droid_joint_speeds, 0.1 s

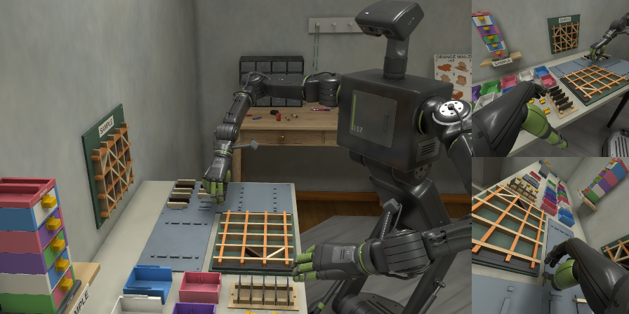R joints 83 71 -105 108 80 -28 2, 472 -267 61, 5 7 -100, 79 60 8, 15, tips 15 32 124, 23 62 125, 6 62 125, -10 40 66, -21 39 60. L joints 58 51 -48 66 117 -76 -35, 533 271 146, -26 -46 -85, -70 70 -16, 96, tips 15 12 123, 21 -106 124, 4 -106 125, -13 -107 122, -28 -104 102. Torso joints 417. Base. Camera 1103 815 731, -50 -78 -38, -84 54 -2

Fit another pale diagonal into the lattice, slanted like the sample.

[-0.25, 0.36, 0.30, -0.48, 1.63, -0.35, -2.26, 0.84, 0.000, 0.000, 0.000, 0.000, 0.000, 0.000, 0.000, 0.000, 0.000, 0.000, 0.000, 0.000, 0.000, 0.000, 0.000, 0.00, 0.00, 0.00, 0.00, 0.00, 0.00, 0.00, 0.00, 0.000, 0.000, 0.000, 0.000, 0.000, 0.000, 0.000, 0.000, 0.000, 0.000, 0.000, 0.000, 0.000, 0.000, 0.000, 0.000, 0.000, 0.000, 0.00]
